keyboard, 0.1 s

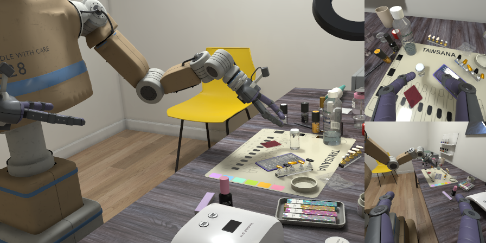R -275 236 844, 71 34 61, 64 4 -77, 126, tips 0 -74 146, 0 74 147. L 245 397 1160, 68 70 -21, -30 1 -95, 42, tips 0 31 146, 0 -28 146. Camera 496, -3 31 95, 100 9 0

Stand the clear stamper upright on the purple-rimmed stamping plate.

L> w4 x2 thumb 0 2 0 index 0 -4 2
